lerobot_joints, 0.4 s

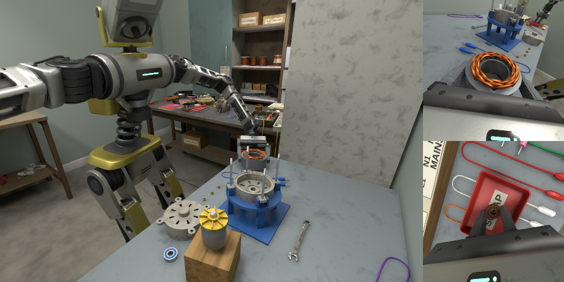R joints 78 83 -118 47 -71 42 29, 298 -773 23, 14 -32 -94, -91 -41 0, 31. L joints 51 66 -93 91 1 38 -129, 419 193 34, 31 -90 -31, -94 -33 0, 102. Torso joints 417. Base. Camera 592 -540 426, -41 83 -39, 90 43 -2
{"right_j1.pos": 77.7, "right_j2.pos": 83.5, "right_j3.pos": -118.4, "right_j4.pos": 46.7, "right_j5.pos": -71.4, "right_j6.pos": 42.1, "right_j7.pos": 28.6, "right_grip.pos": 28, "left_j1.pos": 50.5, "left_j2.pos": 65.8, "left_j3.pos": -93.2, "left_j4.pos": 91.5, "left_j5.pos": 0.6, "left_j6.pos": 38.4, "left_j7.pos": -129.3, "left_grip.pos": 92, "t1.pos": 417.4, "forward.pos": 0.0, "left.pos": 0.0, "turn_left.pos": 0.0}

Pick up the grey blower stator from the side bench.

{"right_j1.pos": 77.1, "right_j2.pos": 83.1, "right_j3.pos": -118.6, "right_j4.pos": 46.3, "right_j5.pos": -70.4, "right_j6.pos": 42.1, "right_j7.pos": 28.1, "right_grip.pos": 0, "left_j1.pos": 50.7, "left_j2.pos": 65.9, "left_j3.pos": -93.2, "left_j4.pos": 91.4, "left_j5.pos": 0.5, "left_j6.pos": 38.5, "left_j7.pos": -129.0, "left_grip.pos": 83, "t1.pos": 417.3, "forward.pos": 0.1, "left.pos": 0.0, "turn_left.pos": 0.0}
